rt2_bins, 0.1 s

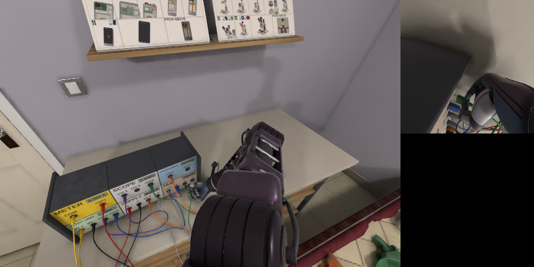R 302 -430 844, 92 39 -6, -7 1 -100, 0, tips 15 29 91, 16 45 92, 6 38 53, -8 36 47, -19 35 43. Base. Head -66 39. Camera 84 -82 1503, 31 -71 -63, -92 -40 0

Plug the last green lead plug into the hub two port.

0 129 127 129 128 128 128 255 128 128 128 128 128 128 128 128 128 128 128 128 128 128 128 128 128 128 128 128
